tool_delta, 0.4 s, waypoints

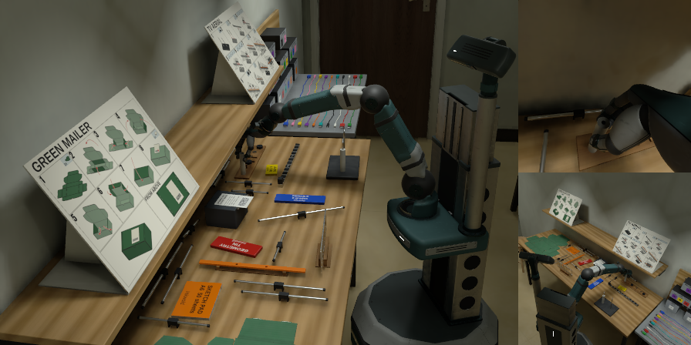R -128 944 2002, -33 91 -26, -62 0 78, 20, tips 15 29 125, 21 64 126, 4 65 125. Base. Camera 1025, -3 45 89, 100 7 0

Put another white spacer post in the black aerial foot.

R500500500500500500480t500502499i500496500m500491500 B500500500
